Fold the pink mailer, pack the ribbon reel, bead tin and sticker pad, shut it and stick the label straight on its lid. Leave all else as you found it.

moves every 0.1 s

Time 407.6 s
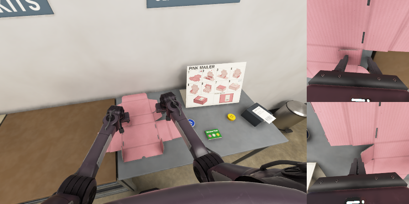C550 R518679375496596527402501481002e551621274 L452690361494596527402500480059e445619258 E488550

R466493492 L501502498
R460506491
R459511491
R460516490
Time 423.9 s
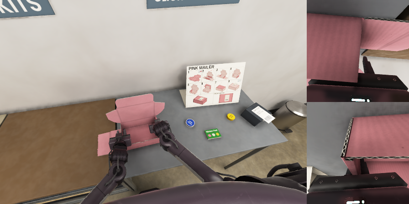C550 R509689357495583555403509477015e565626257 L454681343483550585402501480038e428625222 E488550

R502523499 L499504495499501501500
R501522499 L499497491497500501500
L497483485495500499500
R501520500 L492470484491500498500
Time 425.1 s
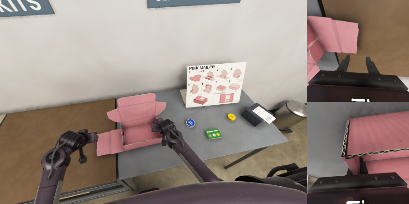C550 R509689355482584551403492478011e563627250 L415672325490590542403500477050e431624213 E488550

R502502499500499506507 L470524491489500498500
R502503499500499505500 L482536495495500499500
R501503499500500503507 L491528496
L497510498
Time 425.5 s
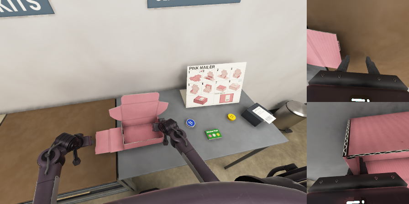C550 R510689355477584550403487477010e562627247 L407683323492593535403500477050e431625218 E488550

L501501500
hold
hold
hold
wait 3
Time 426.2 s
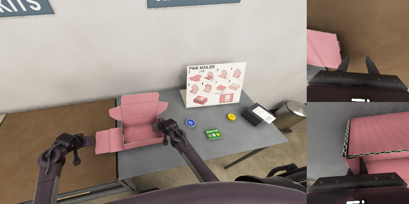C550 R509689355477584550403487478010e561627247 L407683323492593535403500477050e431625218 E488550

L502500500
hold
L501499500
L501499500
hold
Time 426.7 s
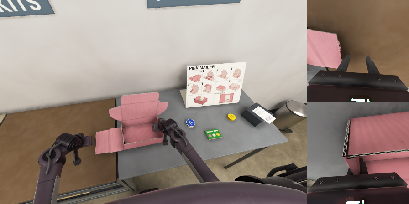C550 R509689355477584550403487478010e561627248 L408683323491593535403500477050e431625218 E488550

R501503498501500500490 L503500499
L508501499500499500500
L512500499
L513496500
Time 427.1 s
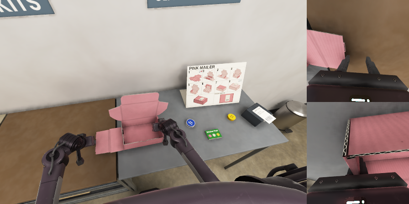C550 R510689355477584550403487477010e562627247 L411683323491593535403500476050e431625217 E488550

L511489501
R500503498501500499500 L511482502
R499503498501500498500 L515477503
R498503498502500497500 L520472505
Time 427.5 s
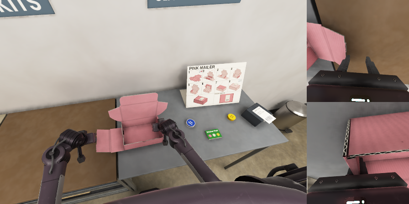C550 R510689355481584551403492477009e563627248 L415675324491593535403499476049e434626218 E488550

R498503498502500496500 L525471506
R498503499502500496500 L529473507
R498503499502500497500 L534476508
R499503499501500498500 L539478510
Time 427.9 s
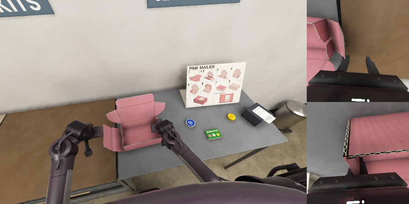C550 R509689355487584553403499477009e564626251 L428664328491593535403500476049e439626221 E488550

R499503499501500499500 L543481511
L547486511
L545493512
L540502512502500500500
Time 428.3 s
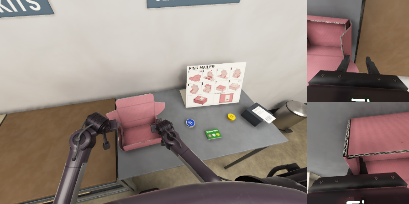C550 R509689355488584553403500477009e564626251 L445659332491593535403499476050e436626227 E488550

L534512511503500500500
L528522511504500500500
L521530511505500501500
L512536510506500502500
